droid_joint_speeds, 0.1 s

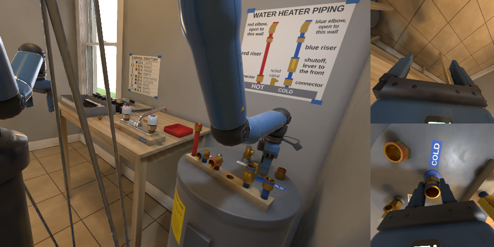R joints 46 23 74 0 -98 -120, 423 -574 52, 0 0 -100, -96 28 0, 38. L joints 28 16 106 0 -115 -28, 475 430 160, 11 6 -99, 0 100 6, 94. Torso joints 702. Camera -224 -240 387, 96 3 -28, 7 -99 13

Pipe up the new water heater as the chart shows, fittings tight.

[0.00, 0.00, 0.00, 0.01, 0.00, 1.83, 0.72, 0.00, 0.00, 0.00, 0.00, 0.00, 0.00, 0.00, 0.000]
